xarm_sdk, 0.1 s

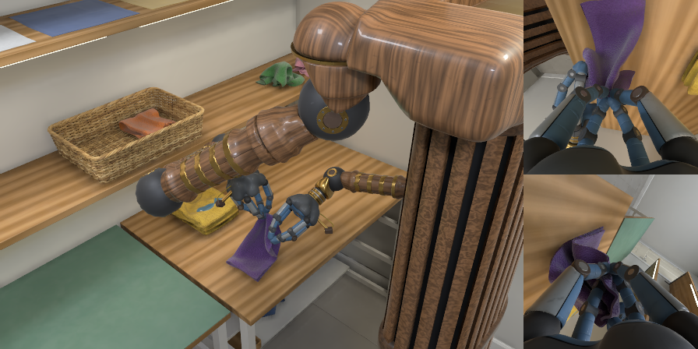R 468 -2 113, 20 86 -46, 34 38 86, 4, tips 0 -13 178, 8 -2 180, 3 10 179, -12 0 181. L 540 -20 174, -20 -32 -93, 70 62 -37, 4, tips 0 11 178, 16 -2 181, -1 -12 179, -5 0 177. Base. Camera -402 918 1196, 59 -59 -55, -72 -69 -3
right.set_servo_cartesian([468.1, -2.1, 113.4, 118.3, -12.8, 160.1])
right.set_gripper_position(16)
right.move_thumb(0.0, -13.0, 178.4)
right.move_index(7.6, -1.9, 180.1)
right.move_middle(3.5, 10.3, 178.7)
right.move_ring(-12.2, 0.0, 181.3)
left.set_servo_cartesian([539.8, -19.6, 174.2, -158.4, 5.7, 133.7])
left.set_gripper_position(16)
left.move_thumb(0.0, 11.5, 178.1)
left.move_index(16.4, -2.1, 181.1)
left.move_middle(-0.8, -11.8, 179.1)
left.move_ring(-5.0, -0.3, 176.5)
base.move(0.0, 0.0, 0.0)

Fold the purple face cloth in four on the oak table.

right.set_servo_cartesian([467.6, -5.1, 114.7, 123.3, -15.4, 153.4])
right.set_gripper_position(0)
right.move_thumb(0.0, 17.1, 156.1)
right.move_index(-36.7, -0.2, 139.6)
right.move_middle(0.3, -32.9, 141.3)
right.move_ring(38.6, -0.5, 138.7)
left.set_servo_cartesian([541.3, -27.5, 169.5, -157.9, 5.1, 133.8])
left.set_gripper_position(2)
left.move_thumb(0.0, -19.1, 155.4)
left.move_index(-32.4, -0.1, 141.1)
left.move_middle(-0.1, 31.2, 141.6)
left.move_ring(33.6, 0.3, 141.8)
